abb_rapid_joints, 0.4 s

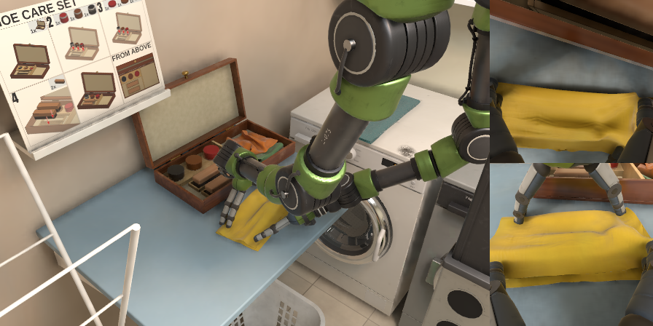R joints -33 -16 78 87 -19 14, 435 -8 888, 82 11 -56, 17 -98 5, 126, tips 0 -103 126, 12 102 129, -12 102 128. L joints -19 15 59 40 -60 101, 528 5 879, 2 1 -100, 15 -99 0, 126, tips 0 102 128, 12 -101 129, -12 -101 129. Torso joints 839. Base. Camera -179 808 1815, 53 -61 -59, -75 -66 -1
T_ROB_R: MoveAbsJ [-32.9,-16.0,78.0,87.5,-18.7,14.0], vmax, fine, tool0;
T_ROB_R: g_MoveTo 126.1;
T_ROB_R: Set_thumb [0.0,-103.3,126.4];
T_ROB_R: Set_index [11.5,102.2,128.6];
T_ROB_R: Set_middle [-11.5,102.3,128.5];
T_ROB_L: MoveAbsJ [-18.8,15.5,59.2,40.3,-59.8,100.7], vmax, fine, tool0;
T_ROB_L: g_MoveTo 126.1;
T_ROB_L: Set_thumb [0.0,101.6,127.8];
T_ROB_L: Set_index [11.5,-101.4,129.2];
T_ROB_L: Set_middle [-11.5,-101.0,129.4];
Set_torso [838.8];
Set_base [0.0,0.0,0.0];

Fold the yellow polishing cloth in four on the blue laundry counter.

T_ROB_R: MoveAbsJ [-33.0,-16.0,77.7,87.9,-18.5,13.6], vmax, fine, tool0;
T_ROB_R: Set_thumb [0.0,-106.9,122.5];
T_ROB_R: Set_index [11.5,102.5,128.3];
T_ROB_R: Set_middle [-11.5,101.5,129.3];
T_ROB_L: MoveAbsJ [-19.0,15.7,59.1,39.4,-59.7,101.7], vmax, fine, tool0;
T_ROB_L: Set_thumb [0.0,104.6,124.8];
T_ROB_L: Set_index [11.5,-102.4,128.2];
T_ROB_L: Set_middle [-11.5,-102.6,127.6];
